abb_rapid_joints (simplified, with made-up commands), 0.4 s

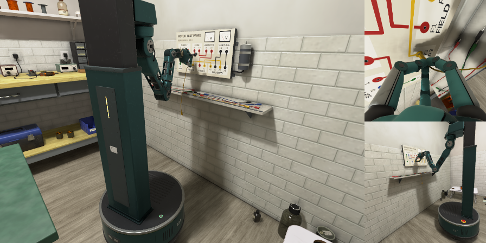R joints -5 29 133 -23 -70 -153, 616 -8 1013, 83 -1 -56, -50 43 -75, 0, tips 0 -4 150, 8 5 152, -7 4 152. Torso joints 501. Base. Camera -708 -665 1133, 82 44 -37, 48 -88 1
MoveAbsJ [-4.7,28.7,132.7,-22.7,-69.7,-152.6], v10, fine, tool0;
g_MoveTo 0.0;
Set_thumb [0.0,-4.3,149.7];
Set_index [8.1,4.7,151.9];
Set_middle [-7.3,4.2,152.4];
Set_torso [500.6];
Set_base [0.0,0.0,0.0];

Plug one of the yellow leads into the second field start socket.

MoveAbsJ [-3.6,29.8,129.2,-21.8,-67.7,-152.1], v40, fine, tool0;
Set_thumb [0.0,-4.0,150.4];
Set_index [1.4,0.9,149.0];
Set_middle [0.5,-0.7,148.5];
Set_base [-0.2,0.0,0.0];
